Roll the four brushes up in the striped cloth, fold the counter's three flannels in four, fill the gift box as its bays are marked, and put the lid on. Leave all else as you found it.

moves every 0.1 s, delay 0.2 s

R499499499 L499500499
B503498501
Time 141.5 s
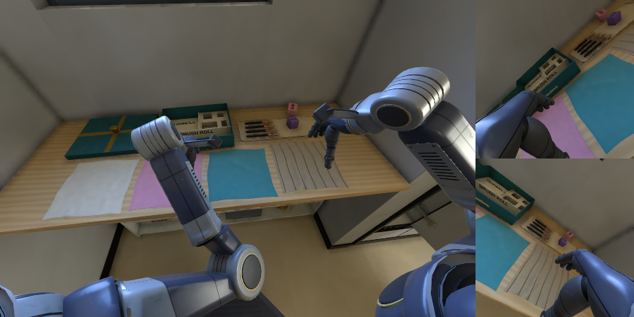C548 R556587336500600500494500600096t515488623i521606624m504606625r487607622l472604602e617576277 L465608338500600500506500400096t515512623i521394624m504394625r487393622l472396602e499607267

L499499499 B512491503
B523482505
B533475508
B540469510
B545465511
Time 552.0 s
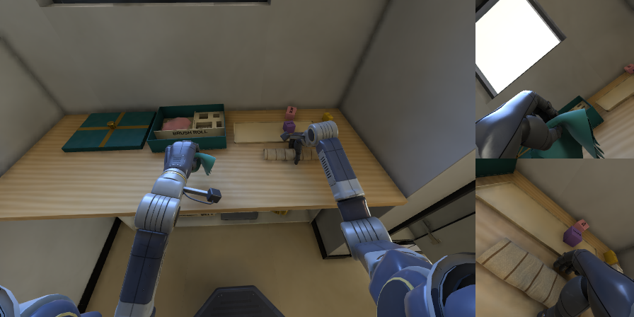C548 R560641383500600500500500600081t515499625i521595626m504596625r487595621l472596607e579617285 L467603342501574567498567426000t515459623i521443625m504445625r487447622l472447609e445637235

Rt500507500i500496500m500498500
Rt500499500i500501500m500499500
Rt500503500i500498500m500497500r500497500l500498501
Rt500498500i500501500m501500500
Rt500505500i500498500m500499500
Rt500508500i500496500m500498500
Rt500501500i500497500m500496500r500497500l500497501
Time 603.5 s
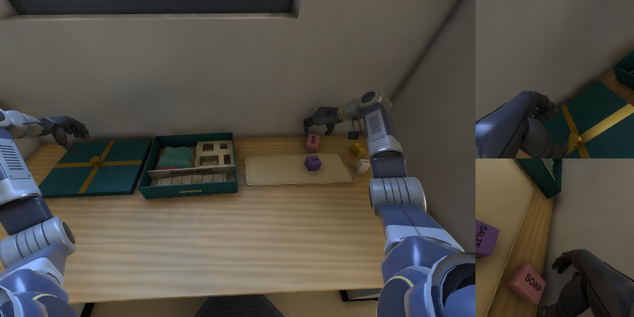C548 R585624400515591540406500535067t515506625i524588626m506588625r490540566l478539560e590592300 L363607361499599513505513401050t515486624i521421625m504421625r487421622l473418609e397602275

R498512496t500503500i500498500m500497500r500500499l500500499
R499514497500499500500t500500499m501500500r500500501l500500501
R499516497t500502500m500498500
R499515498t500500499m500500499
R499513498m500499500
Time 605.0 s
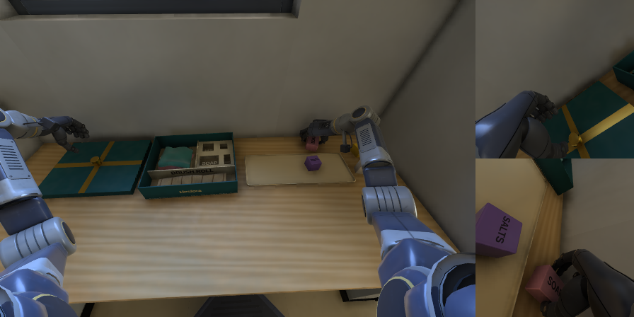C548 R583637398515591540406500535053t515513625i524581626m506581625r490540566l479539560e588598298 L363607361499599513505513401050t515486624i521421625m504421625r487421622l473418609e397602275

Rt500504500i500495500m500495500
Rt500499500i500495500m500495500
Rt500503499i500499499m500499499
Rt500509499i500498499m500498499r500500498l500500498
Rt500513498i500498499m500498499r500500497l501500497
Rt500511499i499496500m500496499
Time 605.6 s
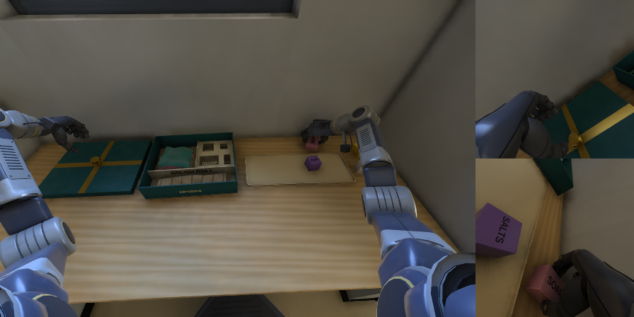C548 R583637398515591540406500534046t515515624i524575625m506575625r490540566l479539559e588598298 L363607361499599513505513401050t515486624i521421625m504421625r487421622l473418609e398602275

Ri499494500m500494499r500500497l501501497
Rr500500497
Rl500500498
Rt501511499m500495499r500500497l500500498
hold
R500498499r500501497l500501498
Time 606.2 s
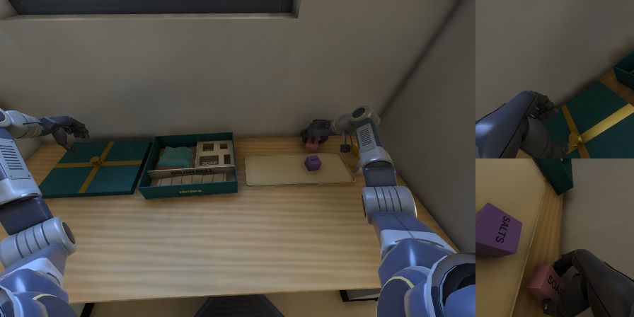C548 R583637398515591540406500535044t515516625i523575626m506575625r490540560l479540554e588598298 L363607361499599513505513401050t515486624i521421625m504421625r487421622l473418609e397602275

R500491498e504495501
R499483497
R496475495t500511498r499501498l500501498
R492470493500501500500
R485469490500504500500
R477471488500508500500i500495499r500502499
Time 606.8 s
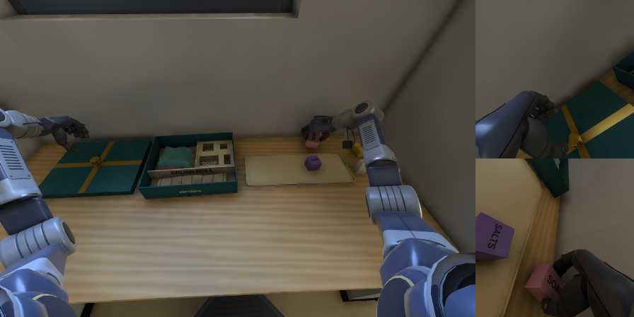C548 R582629397515591540406500535044t516517625i523575626m506575625r490541557l478541552e590597297 L363607361499599513505513401050t515486624i521421625m504421625r487421622l473418609e397602275

R471474487500509500500
R468477486500509500500
R465483487499510501500
R463488488500511501500
R461494489500512500500e491506501
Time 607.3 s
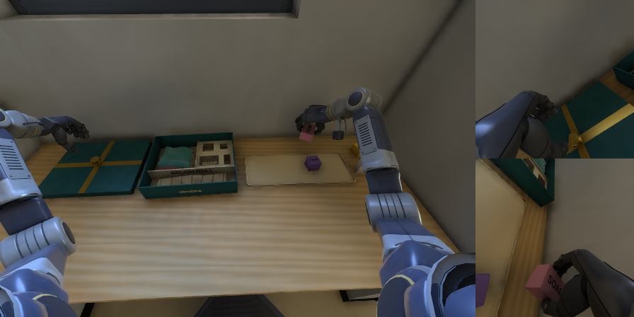C548 R568615391521591537413500549044t516517624i524575625m506575625r490543556l478542551e589602294 L363607361499599513505513401050t515486624i521421625m504421625r487421622l473418609e397602275

R461497489500512500500
R460498490500512500500
R459498490500512500500
R460498489500512501500
R461498490500512501500
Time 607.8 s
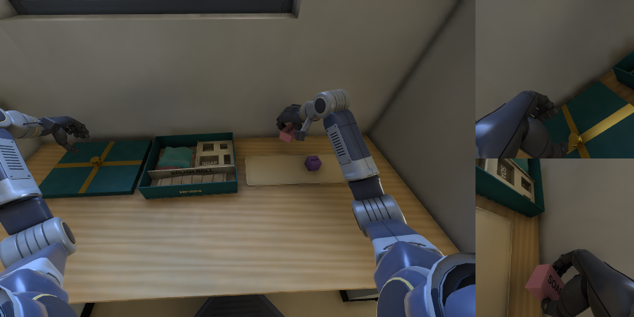C548 R546613385529591531426500567044t516517624i524575625m506575625r490543556l478542551e582606296 L363607361499599513505513401050t515486624i521421625m504421625r487421622l473418609e398602275

R461499490500512500500
R461498490500512500500
R462497490500512500500
R462498490500512500500
R462498490500512500500e472490513
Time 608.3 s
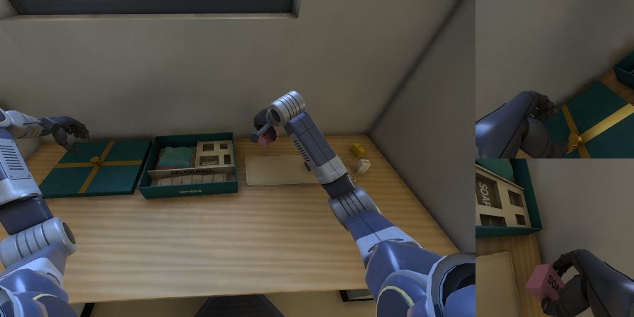C548 R524612379535591524443500582044t516517624i524575625m506575625r490543556l478542551e569605302 L363607361499599513505513401050t515486624i521421625m504421625r487421622l473418609e398602275

R462498490500512500500e470488513
R461498490500512500500e466488511
R460498490500512500500e463487509
R461499490500512500500e462486506
R462500490500511500500e461486503
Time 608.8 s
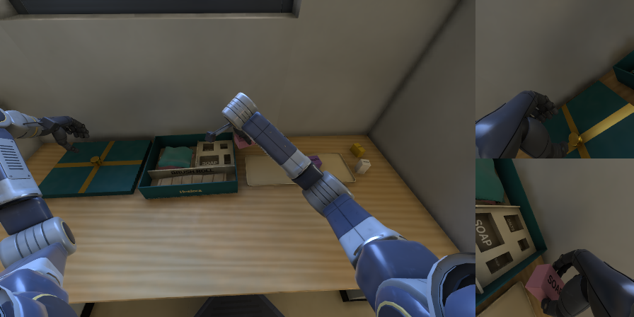C548 R502611374540591515464500593044t516517624i524575625m506575625r490543556l478542551e550598308 L363607361499599513505513401050t515486624i521421625m504421625r487421622l473418609e398602275

R462502492500510500500e462485501
R463504493501508501500
R463507493501508501500
R465511494500508500500
R474517496500505500500
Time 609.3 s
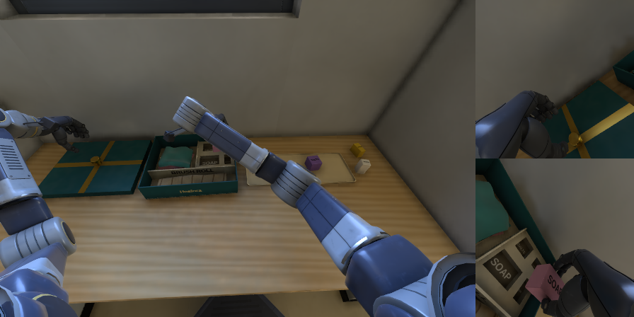C548 R481613369541591507483500599044t516517624i524575625m506575625r490543556l478542551e529591308 L363607361499599513505513401050t515486624i521421625m504421625r487421622l473418609e398602275

R485523497
R495523498
R500518499
R501509499
hold
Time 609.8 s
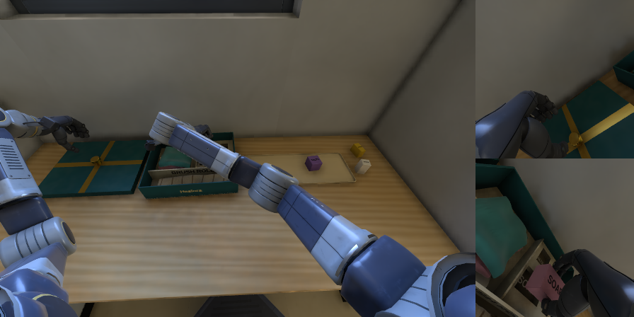C548 R470623368542591504490500599044t516517624i524575625m506575625r490543556l478542551e521590304 L364607361499599513505513401050t515486624i521421625m504421625r487421622l473418609e398602275

hold
R501499498
hold
R502501499
R502502499
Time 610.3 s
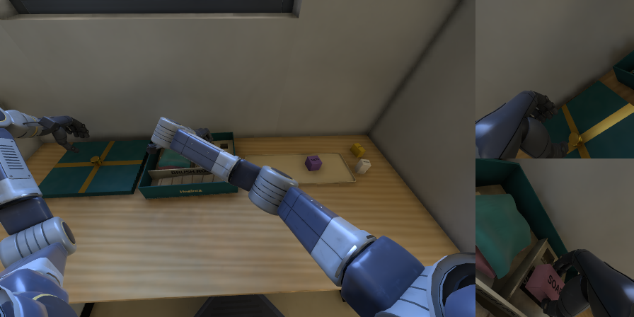C548 R470626368542591504489500599044t516517624i524575625m506575625r490543556l478542551e521591304 L363607361499599513505513401050t515486624i521421625m504421625r487421622l473418609e398602275

R502504499
R502504499
R501504498
R501504498
R501504499
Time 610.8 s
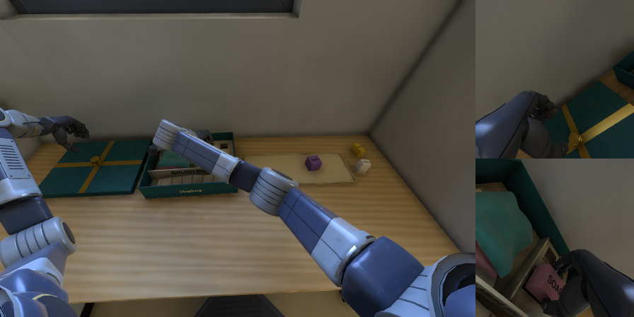C548 R470628368542591504489500599044t516517624i524575625m506575625r490543556l478542551e522593304 L363607361499599513505513401050t515486624i521421625m504421625r487421622l473418609e398602275

R501504499
R501504499
R501504499
R501503499
R501502498
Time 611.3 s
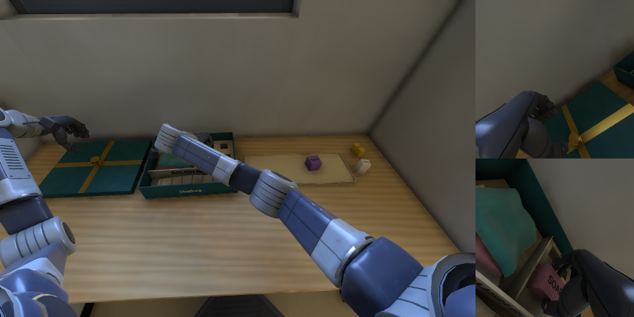C548 R470631368542591504489500599044t515517624i524575625m506575625r490543556l478542551e522594303 L363607361499599513505513401050t515486624i521421625m504421625r487421622l473418609e398602275

R501501498
hold
hold
hold
hold
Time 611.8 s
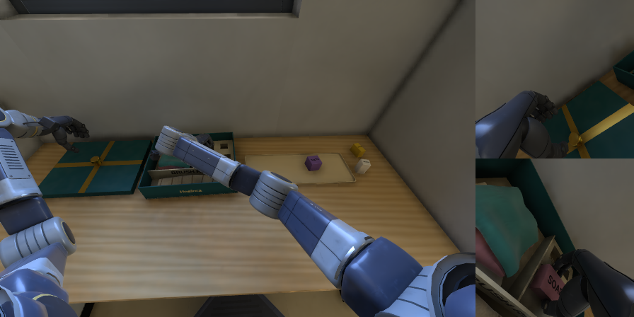C548 R470632368542591505489500599044t515517624i524575625m506575625r490543556l478542551e522594303 L363607361499599513505513401050t515486624i521421625m504421625r487421622l473418609e398602275

R502499499t502510498
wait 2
R502499499
hold
Rt500508500i499496500m500496499
Rt500503500i500499500m500499500
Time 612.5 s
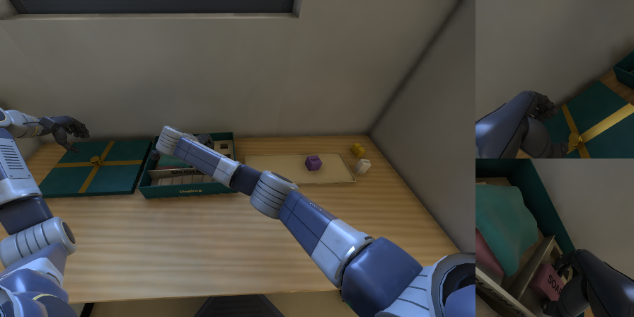C548 R471632368542591505489500599044t517516624i524575625m506575625r490543556l478542551e522594303 L363607361499599513505513401050t515486624i521421625m504421625r487421622l473418609e398602275

Rt500499500i500501500m500501500
Rt500498500i500502500m500502500
R501500499t500497500i500504500m500504500
Rt500496500i500505500m500505500
Rt499497500i500507500m500505500r500498504l500499504
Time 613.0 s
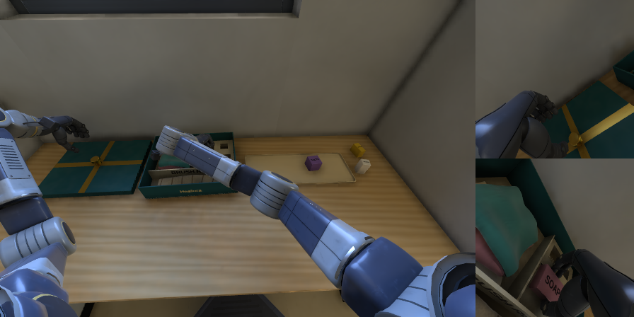C548 R471632368542591505489500599047t517514624i524577626m506577626r490543556l478542551e522594303 L363607361499599513505513401050t515486624i521421625m504421625r487421622l473418609e398602275

Ri500506500r500499504l500499503
Rr500498507l501498506
Rt499500500i500503500r500500504l500500503
R502499499r500500504l500500503
R501496499i501501500r500500502l500500502
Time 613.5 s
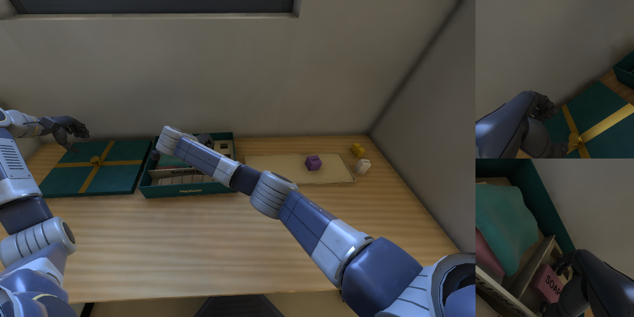C548 R470632368542591505489500599057t516511624i523584625m507582626r490541562l478540556e522594303 L363607361499599513505513401050t515486624i521421625m504421625r487421622l473418609e398602275

R501492499i500499500r500500502
R501486499i500498500
R502481499t500499500i500499500m500501500r500499501l501500501
R503476499r500499501
R505474499t500498500i500501500m500502500
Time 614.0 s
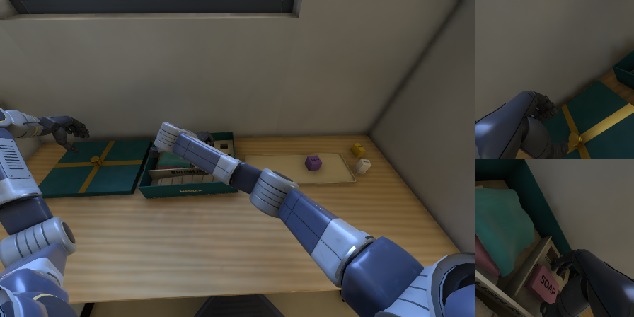C548 R471627368542591505489500599057t515511624i524583626m507582626r490541565l478540558e522592304 L363607361499599513505513401050t515486624i521421625m504421625r487421622l473418609e398602275

R506476499r500500501l500499501
R505479499
R504488498
R502496499
R501499499
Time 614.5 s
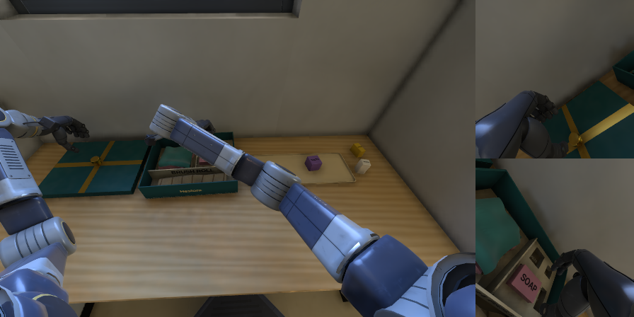C548 R473616368542591505489500599060t515509624i524584626m507584626r490540566l479539560e523589306 L363606361499599513505513401050t515486624i521421625m504421625r487421622l473418609e398602275

hold
R503499499
R511498499e508500504
R521497500t500499500i500501500m500502500
R531496502
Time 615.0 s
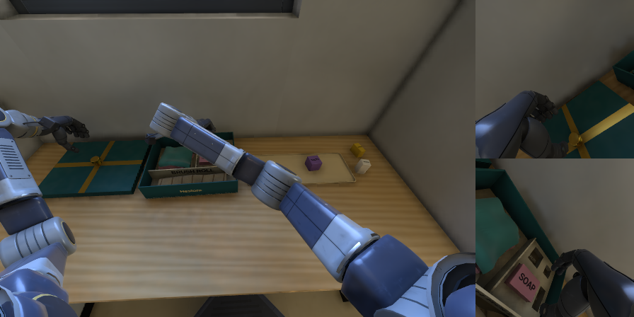C548 R474615368542591505489500599060t515509624i524584626m507584626r490540566l479539560e525589307 L363607361499599513505513401050t515486624i521421625m504421625r487421622l473418609e398602275

R539496502t500498500i500502500m500502500
R544495502t500498500i500502500
R548495503500499500500t500498500i500502500m500502500
R550495503m500501500
R551497503t500499500e538509498
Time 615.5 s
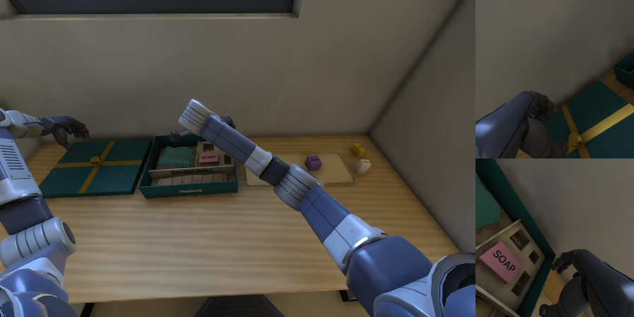C548 R495613370542591505489500599064t515507624i524586626m507587625r490540566l479539560e542597308 L363607361499599513505513401050t515486624i521421625m504421625r487421622l473418609e398602275

R551499504499499499500
R552499505
R551500504500499500500
R549500504
R549501504500499500500
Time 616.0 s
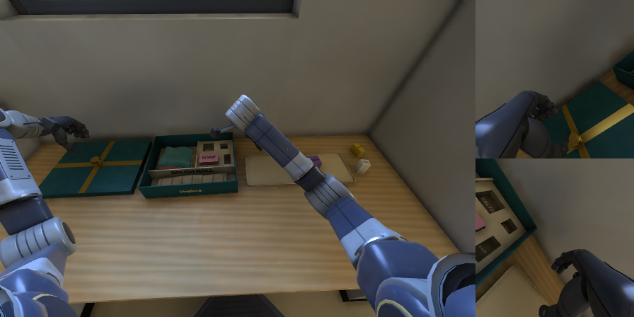C548 R524613373542591506487500599065t515507624i524587626m507587625r490540566l479539560e562603304 L363607361499599513505513401050t515486624i521421625m504421625r487421622l473418609e398602275

R549500505
R549500505500499500500e527504488
R549500504500499500500e527503487
R550501504500499500500
R551501505500499500500t500499500i500501500m500501500
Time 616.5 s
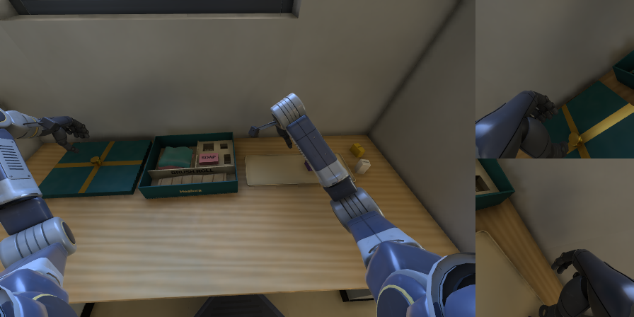C548 R548613376542591506485500599065t515507624i524587626m507587625r490540566l479539560e574606299 L363607361499599513505513401050t515486624i521421625m504421625r487421622l473418609e398602275

R551501505500499500500
R550501504500499500500
R549500504500499500500
R549500504e518496490
R550500504501499500500
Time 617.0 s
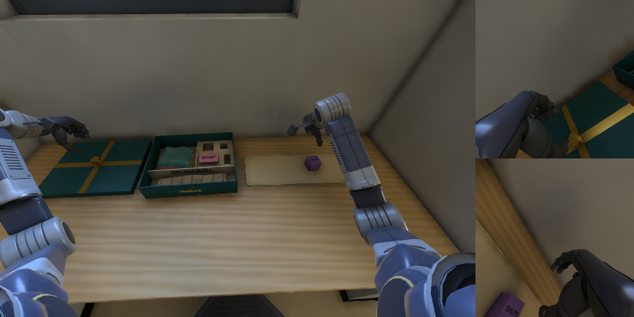C548 R578614379541591507483501598067t515506624i524588626m507588625r490540566l479539560e588608290 L363607361499599513505513401050t515486624i521421625m504421625r487421622l473418609e398602275

R551500504
R550501504500499500500
R548501505
R547504505500498500500
R546509504
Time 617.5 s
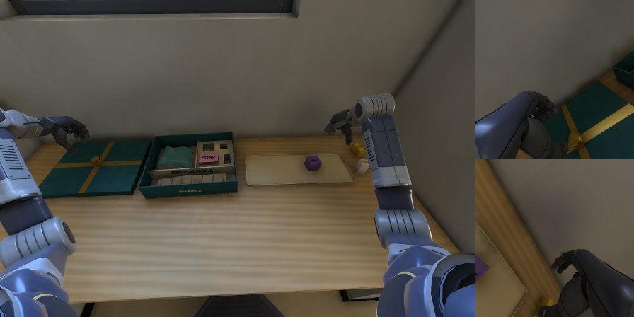C548 R606615383541591507481501598067t515506624i524588626m507588625r490540566l479539560e596604286 L363607361499599513505513401050t515486624i521421625m504421625r487421622l473418609e397602275

R542514504501499499500
R534518504501499499500
R526517503501499500500
R518513502
R509507500500499500500
